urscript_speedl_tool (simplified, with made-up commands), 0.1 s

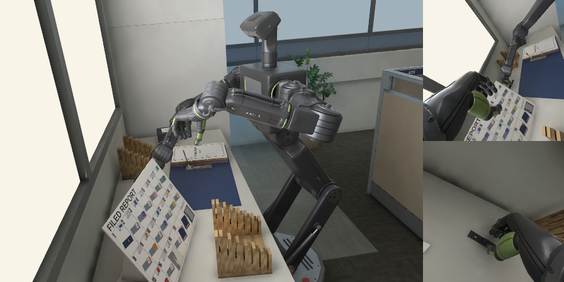R -342 745 1230, 0 100 0, -98 0 17, 25, tips 15 27 124, 21 67 125, 4 67 125, -12 67 122, -27 69 109. L -89 383 967, -16 97 19, 61 25 -75, 29, tips 15 -25 124, 21 -69 125, 4 -69 125, -12 -70 122, -27 -72 109. Base. Camera 775, -3 38 92, 100 7 0

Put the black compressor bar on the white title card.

right: speedl(in_tool([0.000, -0.002, 0.052, 0.01, 0.00, -0.04]), a=5)
right: rq_move(194)
right: set_thumb([0.001, 0.029, -0.003])
right: set_index([0.000, -0.026, 0.000])
right: set_middle([0.000, -0.026, 0.000])
right: set_ring([0.000, -0.025, 0.000])
right: set_little([0.000, -0.024, 0.000])
left: speedl(in_tool([0.000, 0.000, 0.000, 0.00, 0.00, 0.00]), a=5)
left: rq_move(178)
left: set_thumb([0.000, 0.000, 0.000])
left: set_index([0.000, 0.000, 0.000])
left: set_middle([0.000, 0.000, 0.000])
left: set_ring([0.000, 0.000, 0.000])
left: set_little([0.000, 0.000, 0.000])
set_base([0.000, 0.000, 0.00])
